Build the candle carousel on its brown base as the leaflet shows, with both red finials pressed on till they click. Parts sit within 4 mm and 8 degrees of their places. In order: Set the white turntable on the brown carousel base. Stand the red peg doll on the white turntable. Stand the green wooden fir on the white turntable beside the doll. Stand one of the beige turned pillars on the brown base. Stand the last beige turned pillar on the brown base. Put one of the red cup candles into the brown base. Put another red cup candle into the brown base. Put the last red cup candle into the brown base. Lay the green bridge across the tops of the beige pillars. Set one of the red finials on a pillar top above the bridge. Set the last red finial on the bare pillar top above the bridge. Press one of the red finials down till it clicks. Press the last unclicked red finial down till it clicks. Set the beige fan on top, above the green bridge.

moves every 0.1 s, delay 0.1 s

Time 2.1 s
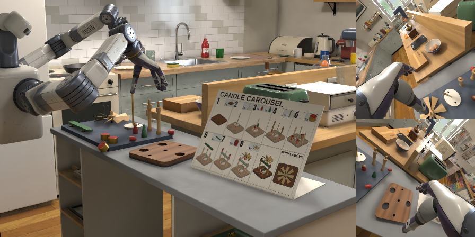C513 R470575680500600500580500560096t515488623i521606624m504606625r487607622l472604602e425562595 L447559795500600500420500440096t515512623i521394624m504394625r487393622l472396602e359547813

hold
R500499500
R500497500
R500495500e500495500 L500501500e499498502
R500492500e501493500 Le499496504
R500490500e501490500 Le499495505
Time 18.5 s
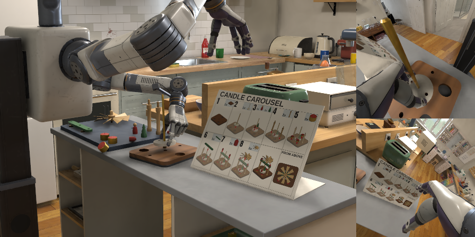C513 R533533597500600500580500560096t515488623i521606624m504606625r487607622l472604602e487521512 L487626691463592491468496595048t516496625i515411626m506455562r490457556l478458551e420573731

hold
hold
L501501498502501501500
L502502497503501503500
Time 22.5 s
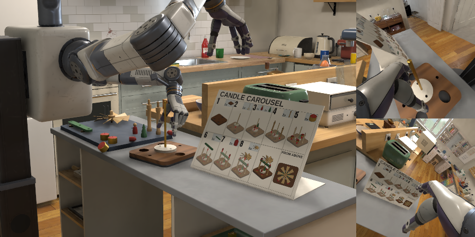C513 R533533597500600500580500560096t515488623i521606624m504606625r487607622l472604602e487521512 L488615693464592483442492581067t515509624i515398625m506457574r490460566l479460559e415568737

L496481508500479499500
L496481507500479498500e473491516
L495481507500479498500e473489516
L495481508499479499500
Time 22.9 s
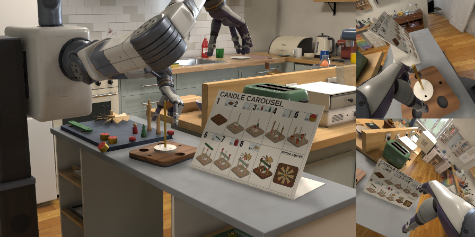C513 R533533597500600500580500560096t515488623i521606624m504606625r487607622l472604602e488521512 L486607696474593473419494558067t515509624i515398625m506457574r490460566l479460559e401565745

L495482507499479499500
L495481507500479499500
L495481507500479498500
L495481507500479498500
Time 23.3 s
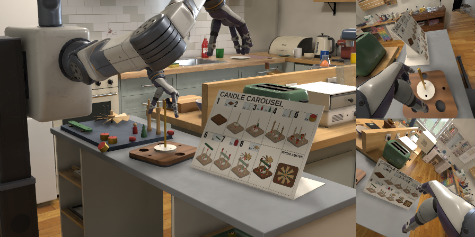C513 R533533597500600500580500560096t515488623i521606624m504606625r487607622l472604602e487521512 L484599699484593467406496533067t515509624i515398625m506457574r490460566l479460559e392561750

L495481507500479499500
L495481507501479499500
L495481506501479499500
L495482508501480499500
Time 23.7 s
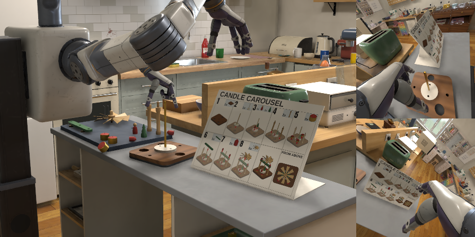C513 R533533597500600500580500560096t515488623i521606624m504606625r487607622l472604602e487521512 L483593702495593465400497508067t515509624i515398625m506457574r490460566l479460559e386558752

L493483511500481499500
L490485516500483499500
L487487521501486499500e477489504
L484490527501489500500e475488503
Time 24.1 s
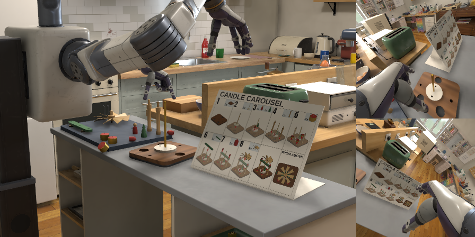C513 R533533597500600500580500560096t515488623i521606624m504606625r487607622l472604602e487521512 L479585708506594466402500481067t515509624i515398625m506457574r490460566l479460559e377553754

L482492533500491500500
L478495539500494500500
L475497546500497500500
L474500549
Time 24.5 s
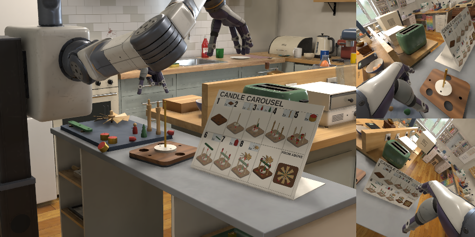C513 R533533597500600500580500560096t515488623i521606624m504606625r487607622l472604602e488521512 L471583723510594467404500472067t515509624i515398625m506457574r490460566l479460559e363550754

L473503550500499500500
L474509548
L477517543
L480526537
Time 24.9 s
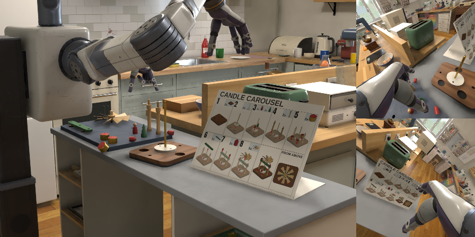C513 R533533597500600500580500560096t515488623i521606624m504606625r487607622l472604602e488521512 L461586742510594467404500471067t515509624i515398625m506457574r490460566l479460559e350549752

L483535532
L485544528
L487551524e494507497
L489554521e498509498
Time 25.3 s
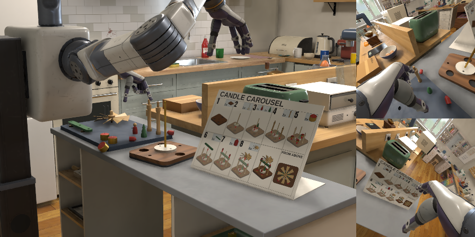C513 R533533597500600500580500560096t515488623i521606624m504606625r487607622l472604602e488521512 L455603753510594467404500471067t515509624i515398625m506457574r490460566l479460559e346551750

L490555520e500512498
L492549515e504513499
L495537507
L498521502
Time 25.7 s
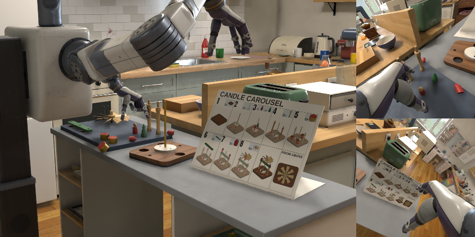C513 R533533597500600500580500560096t515488623i521606624m504606625r487607622l472604602e487521512 L452622759510594466404500471067t515509624i515398625m506457574r490460566l479460559e347556750

L499510499
hold
hold
hold
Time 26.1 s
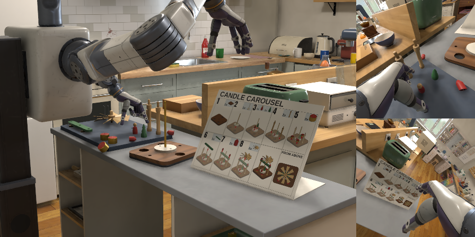C513 R533533597500600500580500560096t515488623i521606624m504606625r487607622l472604602e487521512 L451624759510594467404500471067t515509624i515398625m506457574r490460566l479460559e347557749

Lt500493501i500506501
Lt500486501i500512501
Li500512500
Lt500491499i500509499
Lt500491499i500510499
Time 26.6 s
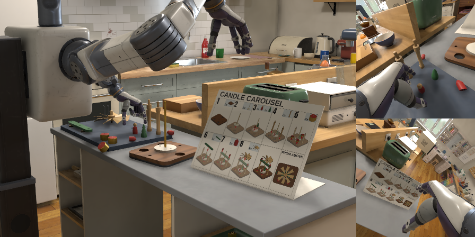C513 R533533597500600500580500560096t515488623i521606624m504606625r487607622l472604602e487521512 L451624759510594467404500471048t515496625i515410626m506457574r490460566l479460559e347557749

Lt500489500i500512500
Lt500488500i500513500
Lt500498500i500501500
Lt500496499i500505499r500500499
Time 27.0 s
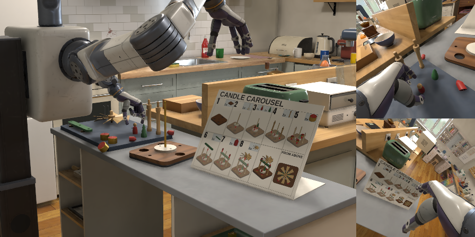C513 R533533597500600500580500560096t515488623i521606624m504606625r487607622l472604602e487521512 L451624759510594467404500471028t515484625i515424625m506457574r490460566l479460559e347557749

Lt500499500i500503500r500501500
Lt500497500
Lt500496500
Lt500494499i500505499r500499500
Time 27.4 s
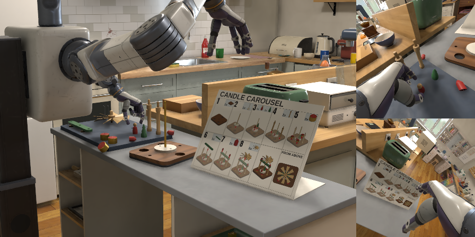C513 R533533597500600500580500560096t515488623i521606624m504606625r487607622l472604602e487521512 L451624759510594467404500471026t515482624i515427625m506457574r490460566l479460559e347557749

Lt501487498i501513498m500500497r500499498l500500498
Lt500498500i500502500m500500501r500499500l500501500
Lt499503501i499496501m500500501r500500501
Lt499506501
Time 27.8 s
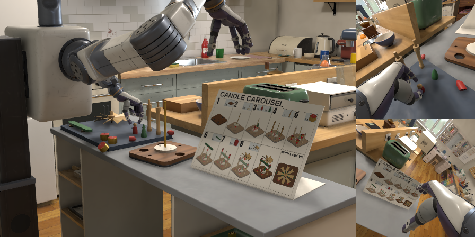C513 R533533597500600500580500560096t515488623i521606624m504606625r487607622l472604602e487521512 L451624759510594467404500471014t516474623i516433625m506457573r490459565l479461559e347557749

Ll500500501
Li500499500
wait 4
L500503500
L500507499
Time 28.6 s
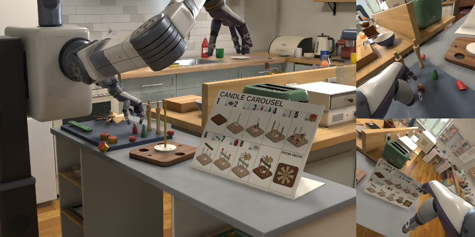C513 R533533597500600500580500560096t515488623i521606624m504606625r487607622l472604602e487521512 L451624759510594467404500471021t515479624i515428625m506457574r490460566l478461560e347557749

L500512498
L500515497
L500515497
L500514498
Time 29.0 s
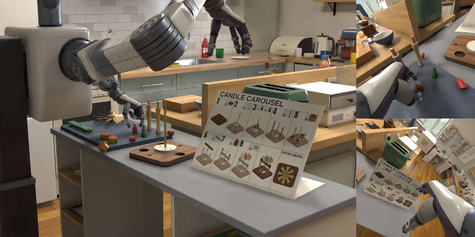C513 R533533597500600500580500560096t515488623i521606624m504606625r487607622l472604602e487521512 L451629758510594467404500471022t515479624i515428625m506457574r490460566l478461560e348559749

L501510499
L501507499
hold
hold
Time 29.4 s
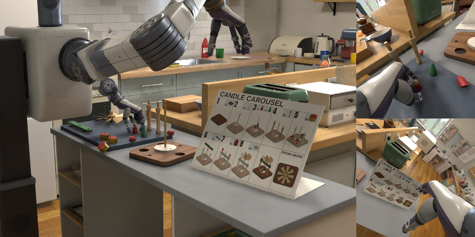C513 R533533597500600500580500560096t515488623i521606624m504606625r487607622l472604602e487521512 L452633758510594467404500471022t515479624i515428625m506457574r490460566l478461560e349560749

hold
Lt500495500i500505500
L500500500
Li500505500
Lt500497500i500505500
